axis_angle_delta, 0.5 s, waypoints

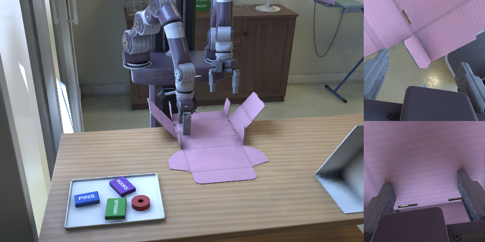R 443 -32 775, 0 0 -100, 100 1 0, 87. L 325 151 869, 27 -2 -96, -64 -75 -16, 94. Base. Camera 1811 -259 1514, -88 14 -46, 15 99 1

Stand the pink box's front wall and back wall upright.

right position: -0.1 -0.1 -0.8; rotation: -0.67 0.74 -0.06 0.5; gripper: 8.8
left position: -0.6 -2.2 -1.6; rotation: 0.47 -0.21 -0.86 22.1
base: 0.0 0.0 0.0
